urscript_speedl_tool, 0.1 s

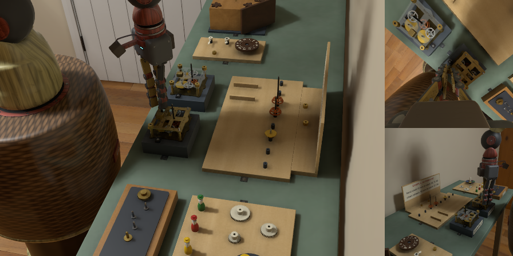R -126 670 909, 0 100 0, 54 0 -84, 9. Camera 744, -5 64 76, 100 8 0

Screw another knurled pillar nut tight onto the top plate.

speedl(in_tool([0.000, 0.000, 0.000, 0.00, 0.00, 1.94]), a=5)
rq_move(241)
